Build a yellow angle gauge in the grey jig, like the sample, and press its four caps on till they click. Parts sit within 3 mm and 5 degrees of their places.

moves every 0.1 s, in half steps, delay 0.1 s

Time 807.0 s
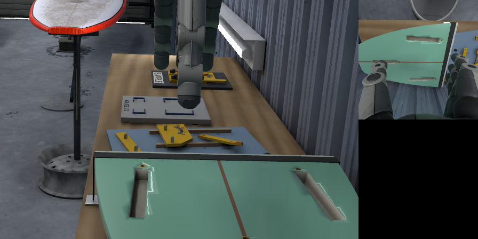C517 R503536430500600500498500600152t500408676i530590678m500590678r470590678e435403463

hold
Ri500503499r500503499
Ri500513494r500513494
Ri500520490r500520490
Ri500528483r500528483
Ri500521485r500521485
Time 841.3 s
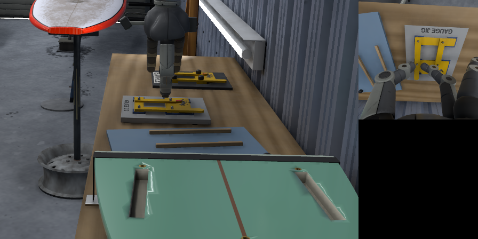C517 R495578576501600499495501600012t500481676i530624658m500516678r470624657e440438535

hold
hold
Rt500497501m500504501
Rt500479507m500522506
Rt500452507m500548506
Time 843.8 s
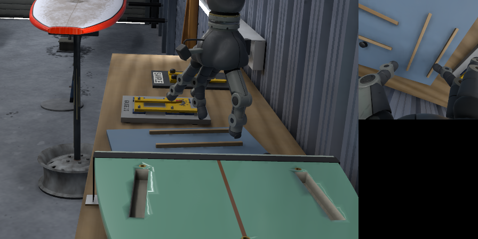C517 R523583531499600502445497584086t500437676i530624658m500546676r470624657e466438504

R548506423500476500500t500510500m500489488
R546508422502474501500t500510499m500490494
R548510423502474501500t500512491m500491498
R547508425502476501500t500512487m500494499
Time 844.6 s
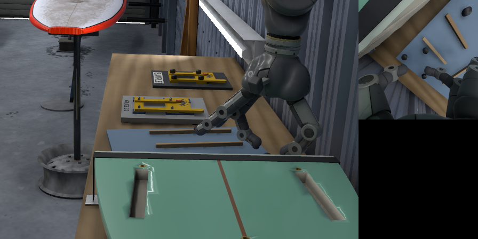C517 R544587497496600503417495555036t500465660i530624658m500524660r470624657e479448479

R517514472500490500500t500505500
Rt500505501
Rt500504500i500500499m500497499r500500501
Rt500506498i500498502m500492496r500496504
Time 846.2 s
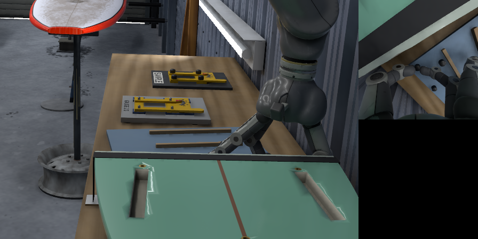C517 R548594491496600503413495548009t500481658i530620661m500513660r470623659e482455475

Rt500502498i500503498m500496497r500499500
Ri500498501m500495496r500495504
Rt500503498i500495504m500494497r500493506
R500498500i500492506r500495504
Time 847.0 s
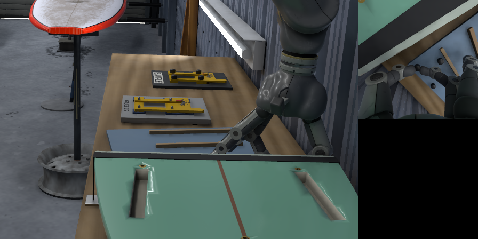C517 R547591491496600503413495549008t500481658i530611668m500513660r470613667e481453475

R470474561499524502500i500498501r500498501
R464486576500526500500i500495503r500497502
R459494587500524500500
R456498592500524500500i500496502r500496502e476484568
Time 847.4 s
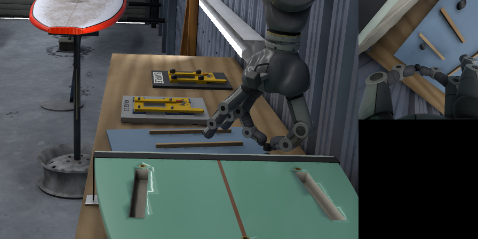C517 R541585504496600504423495563008t500481658i530606671m500513660r470610669e477446483

R454500598499526502500e474488572
R454498598499526502500i500498501r500498501
R454498593500524500500r500496502
R454500593500524500500
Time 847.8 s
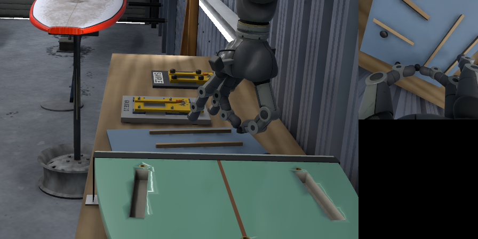C517 R531584525496600504437495577008t500481658i530601673m500513660r470606671e472443498

R455500596500524500500
R455502596500526500500r500497501
R453500595500526500500
R453500595500524500500e460504565
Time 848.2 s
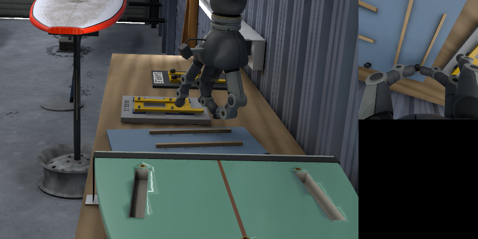C517 R521585547497600504453495588008t500481658i530600674m500513660r470602673e465442511

R455500596500524500500e458508564
R455500596500526500500e458510560
R455498594503526499500e459512556
R455500594503524499500
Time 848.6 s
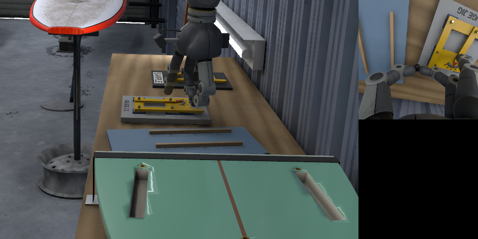C517 R511585568498600504472495596008t500481658i530600674m500513660r470600673e456444526

R458504589500524500500
R460506583500524500500
R471512559500520500500
R480514539500514500500
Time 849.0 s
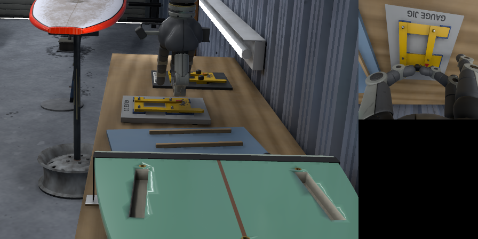C517 R501585588499600505491495599008t500481658i530600674m500513660r470600673e447449537

R492510518
R498504504503500499500
R501500498503500499500
hold
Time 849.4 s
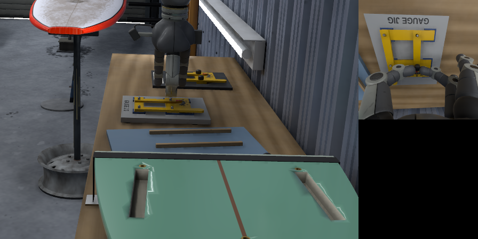C517 R499588594500600505497495600008t500481658i530600674m500513660r470600673e445452541

hold
hold
hold
R501500498
R500504500
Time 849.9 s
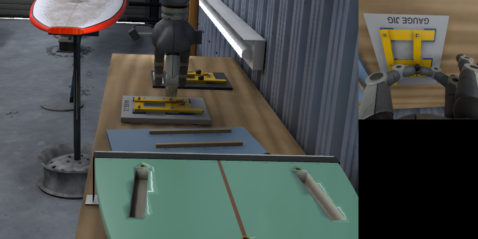C517 R499588593500600506498494600008t500481658i530600674m500513660r470600673e445452541

R500508500
R500510500
R500510500
R500510500
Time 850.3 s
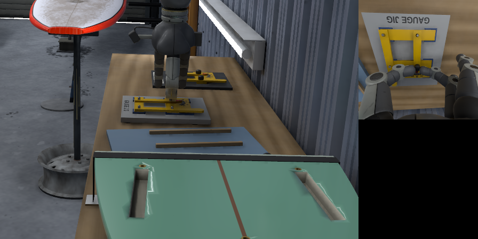C517 R499589594500600506498494600008t500481658i530600674m500513660r470600673e445453541

R501506498
hold
hold
R501502498t500502500m500497499
R500498500t500500501m500499500
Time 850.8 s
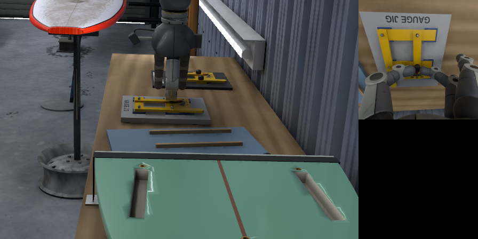C517 R499590594500600506498494600008t500481658i530600674m500513660r470600673e446453541

Rt500498500m500502500
R501496498t500497500m500503500
R499490497
R499486497t500506500i500525483m500495500r500525483
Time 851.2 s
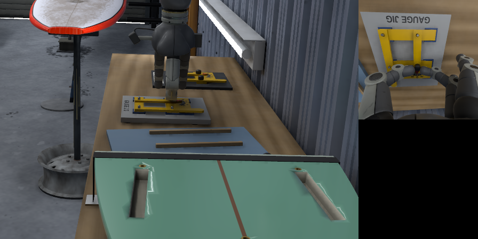C517 R499589593500600506498494600012t500479658i530600674m500515660r470600673e445453541

R499490497m500495500
R500494500m500495500
Rt500505500m500495500r500506495
Rt500504500
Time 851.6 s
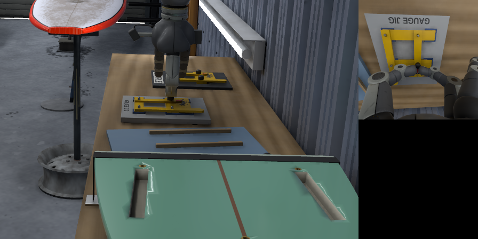C517 R499587593500600506498494600002t500485658i530624658m500510660r470624658e445451540

R500502500t500504500
R500504500t500502499m500499499
R500512500t500502498i500498502m500496498r500497502
R501520498500502500500i500495504r500493506
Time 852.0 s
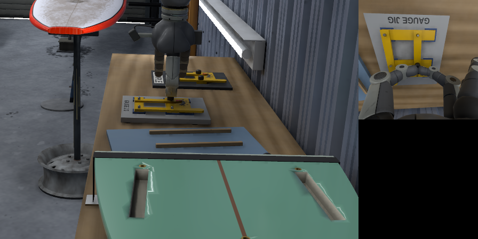C517 R499588593500600506498494600000t500488658i530625657m500508661r470624657e445452540

R501528498i500494505r500493506
R499538497t500502499i500494505m500494498r500493505
R499536497i500492506r500492506
Ri500492506r500492505
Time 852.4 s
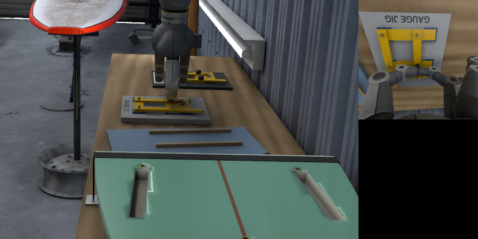C517 R499590593500600506499494600000t500488654i530618663m500507657r470615664e446454541

Rt500502502i500492506r500492505
Ri500492505r500492505
R499528497m500495501r500494504
R499510497t500499503i500501499m500499502r500502499
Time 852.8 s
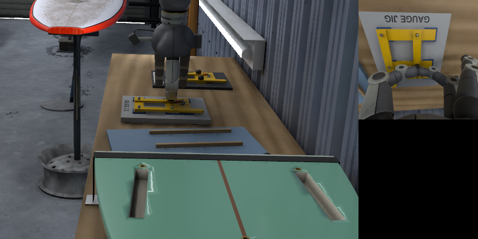C517 R499590594500600506499494600000t500488654i530606671m500507657r470605671e446454541

R500488496t500494503i500512491m500507503r500513492
R505478485t500490503i500516489m500512502r500518487
R515474472i500514489m500512501r500514489
R528480453r500506495
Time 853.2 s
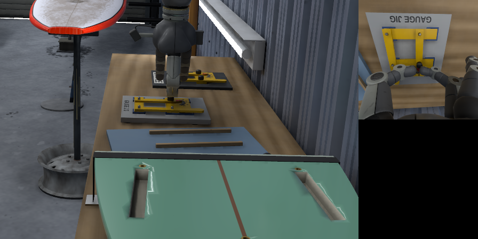C517 R500586590500600506499494600013t500481658i530621660m500517660r470619662e446450538

R538490436r500505496e519480473
R545496424r500505496e526484468
R547498416
R550498413
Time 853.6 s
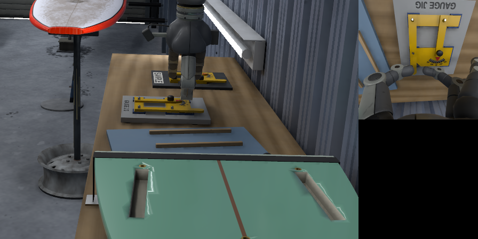C517 R508585577500600506498494600019t500478658i530624657m500520660r470624658e450447533

R552498414
R550500413r500502498
R550502413
R551500411
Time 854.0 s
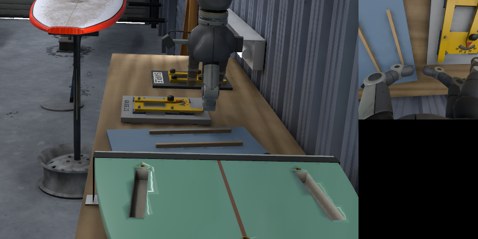C517 R520585557500600506498494600019t500478658i530624657m500520660r470623659e459444523

R551500411
R550500413
R550500413e527506460
R550500413
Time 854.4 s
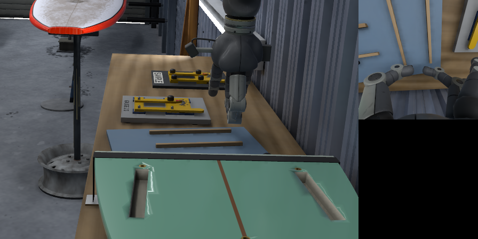C517 R531585537500600506498494600019t500478658i530624657m500520660r470623659e466444511

R549502417
R547508420
R542514431
R528522451
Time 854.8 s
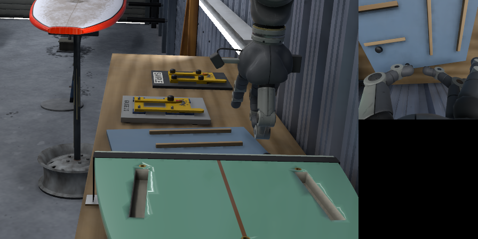C517 R542586519500600506498494600019t500478658i530624657m500520660r470623659e473447501

R515524472498500499500
R505516489
R501504498
hold
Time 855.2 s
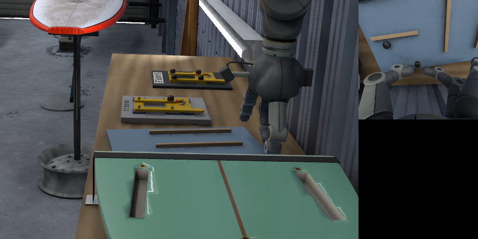C517 R545590514500600505498495600019t500478658i530624657m500520660r470623659e476451497

R500500500
R500502500
R500510500
R500516500
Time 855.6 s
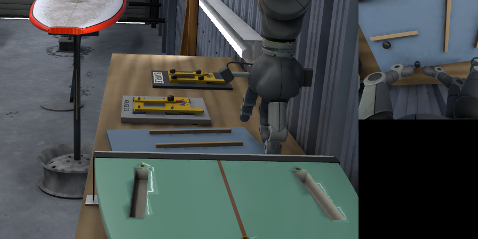C517 R545590514500600505498495600019t500478658i530624657m500520660r470623659e476451497

R500518500500498500500
R500514500t500504500m500496500r500502498
R500510500t500505500m500495500
R500504500t500505500m500495500
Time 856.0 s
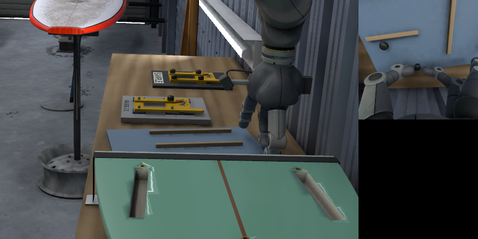C517 R545594514500600505497495600016t500479658i530624657m500519660r470622659e477454497

R500502500t500504500m500495500
Rt500503500m500495500
Rt500499500m500499500
Rt500500498i500498502m500497498r500502498
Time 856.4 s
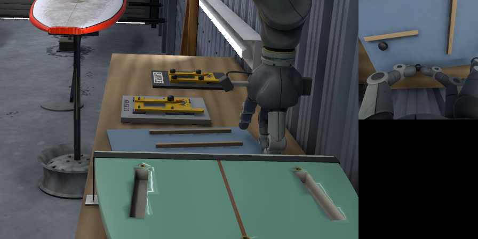C517 R545594514500600505497495600008t500483659i530624657m500515661r470622660e477454497

Rt500502498i500494505m500495497r500498502
Ri500493506m500496497r500494505
R500498500t500504499i500492506m500495498r500493505
R499484502i500492506r500494505
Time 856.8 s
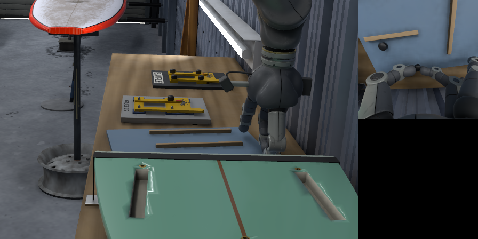C517 R545594514500600505497495600009t500482658i530619662m500514660r470617663e477454497

R496468505500496500500i500492506r500497502
R485460518500488500500t500503498i500492505r500499500
R474464534500480500500i500492505
R461474553500472500500i500492505
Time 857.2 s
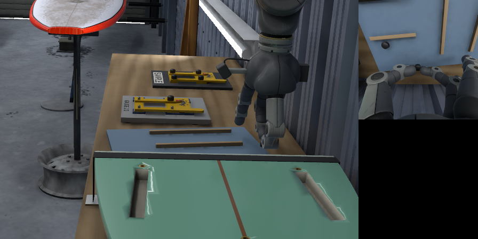C517 R543587517500600505491495599008t500483658i530609669m500514660r470607671e475450498

R450486567500470500500i500493504
R443494577500470500500e473482540
R441498583499470502500
R437500586499470502500
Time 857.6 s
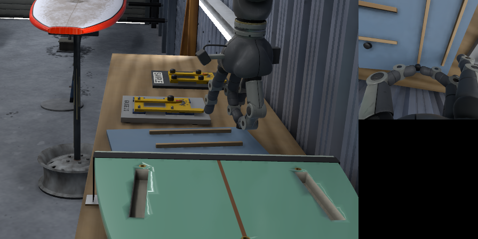C517 R532584532499600505468495595008t500482658i530601673m500514660r470605672e470444503

R437500586500470500500
R438498584500470500500
R436500583502470501500
R438500584502470501500
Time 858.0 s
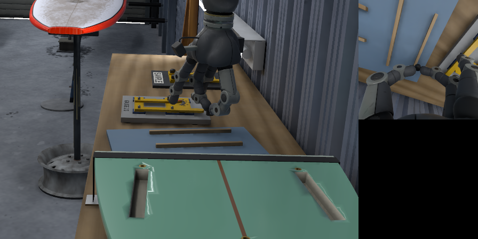C517 R518584551497600504447495585008t500482658i530601673m500514660r470605672e464442513

R439500582500470500500
R441502581500470500500
R447508573500472500500e475512541
R460514554500478500500
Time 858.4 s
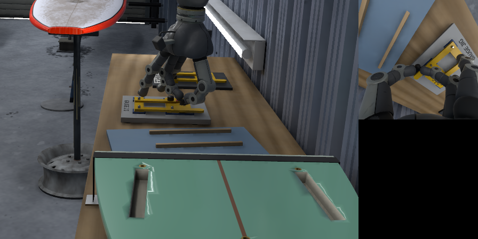C517 R504585569497600504429495570008t500482658i530601673m500514660r470605672e458442521

R474516534500484500500
R489508515502492501500
hold
R501500498500500500500
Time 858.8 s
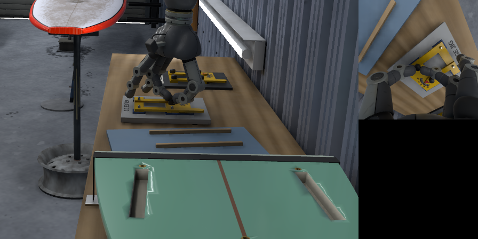C517 R499587576496600503422495563008t500482658i530601673m500514660r470605672e456445526

hold
hold
R501502498
R503504499
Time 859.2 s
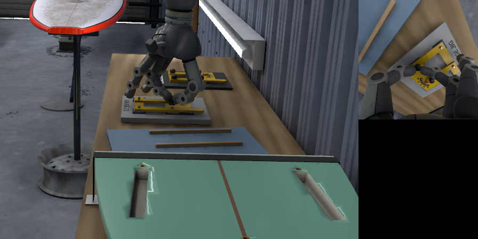C517 R499588576496600503422495562008t500482658i530601673m500514660r470605672e456445526

R502504501
R500504500
R500506500
R500508500
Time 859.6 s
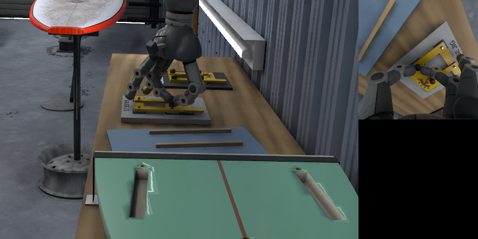C517 R500589576496600503422495563008t500482658i530601673m500514660r470605672e456446526

R500510500
R500510500
R500508500
hold
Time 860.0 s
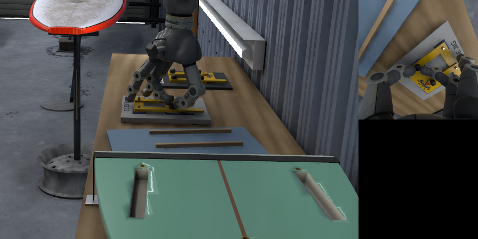C517 R500590576496600503422495563009t500482658i530601673m500514660r470605672e457447527

hold
R500504500t500502500m500497499r500503498
R500500500t500500501m500499500r500501500
Rt500498500m500502500
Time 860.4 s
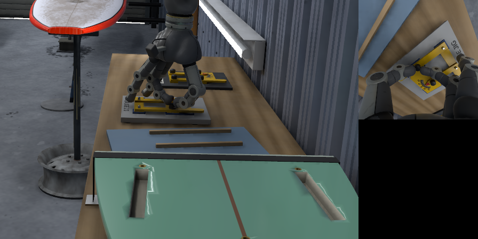C517 R500590576496600503422495563009t500482658i530601673m500514660r470604673e457447527

R498498499t500497500m500503500
R498492499r500500501
R500486500t500505500i500524483m500496500r500518486
R501488498r500519485
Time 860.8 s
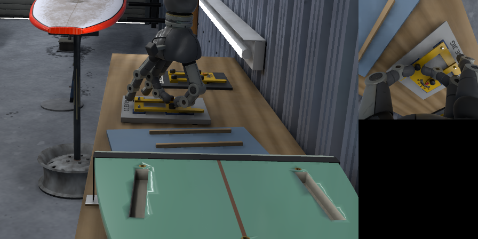C517 R499589576496600503422495563013t500480658i530601673m500516660r470606671e456446526

R501494498t500506500i500519486m500495500
Rt500505500m500495500
R500502500t500504500m500495500
Rt500504500
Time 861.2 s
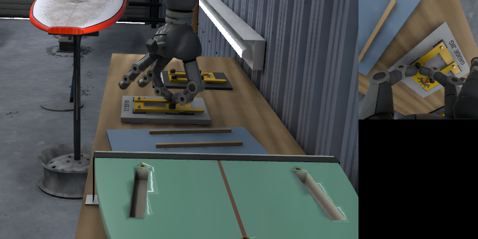C517 R500588576496600503422495563000t500487658i530624657m500510660r470620661e456445526

R498504499t500501500m500499500
R498512499t500501498i500497502m500497498r500503497
R500522500t500502498i500494505m500496498r500500499
R500530500i500494505m500495498r500499501
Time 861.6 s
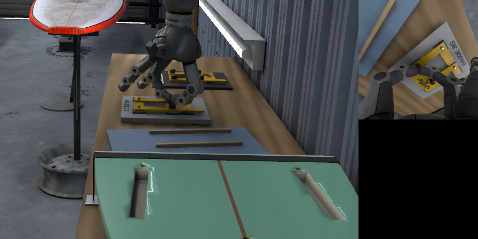C517 R500589576496600503422495563000t500488657i530623658m500508659r470619662e456446526

R500538500t500502500i500494505m500495499r500497502
R498536499i500492506r500497502
R498534499i500492506r500496503
Ri500492505r500493505
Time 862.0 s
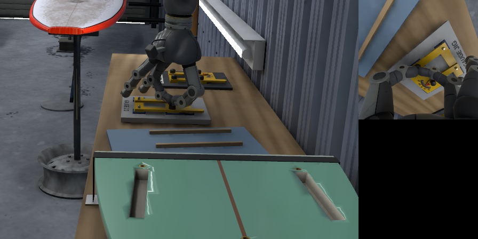C517 R500590576497600504422495563000t500489654i530613666m500509656r470614666e457447527

Ri500492505r500493505
R497530501i500493504r500496503
R497512501t500499503i500501500m500499502r500503498
R499490497t500493504i500511493m500506504r500509493
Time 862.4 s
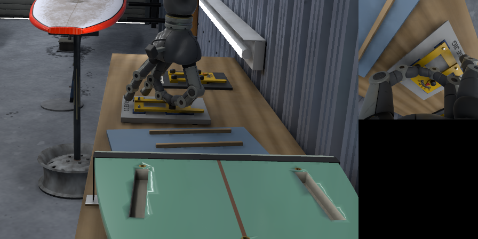C517 R500590576497600504422495563000t500489655i530606670m500508657r470610669e457447526

R504480486t500490503i500518487m500512503r500512490
R511474472500498500500t500490502r500512490
R519480454500496500500i500509493
R526490437499496502500
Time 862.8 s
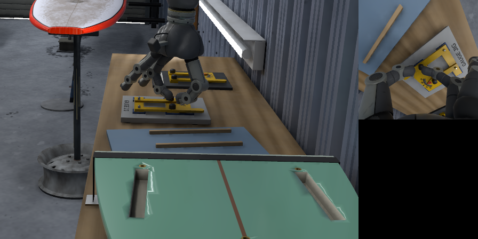C517 R501586572496600503421495562015t500480658i530622659m500518660r470622659e457444524

R533496423499496502500e521484459
R534498414500494500500r500501499e522486455
R536498411500494500500e525488450
R536500411500496500500e526490448
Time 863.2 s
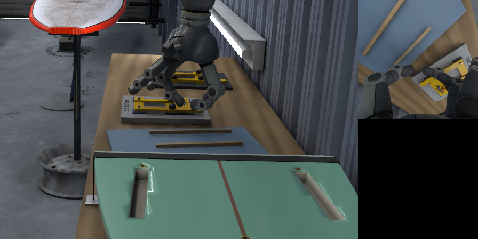C517 R508585554496600503419495558019t500478658i530625657m500520660r470624657e461440514

R538500412500496500500e524494447
R536500411500494500500e522496446
R537500409500494500500e522498446
R537500409500496500500e521498448
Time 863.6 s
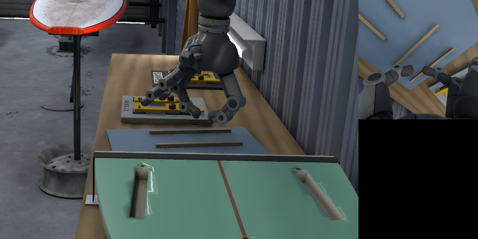C517 R517585534496600503417495555019t500477658i530625657m500520660r470625657e467438502

R538500412500496500500
R538500412500496500500
R536502411498496499500
R534504414498494499500
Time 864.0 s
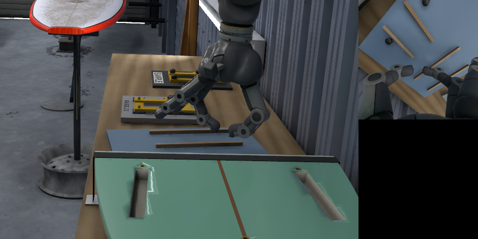C517 R525585514496600503415495552019t500477658i530625657m500520660r470625657e471438490

R532508420500494500500
R529512430500496500500
R520520450500498500500
R512522473500498500500
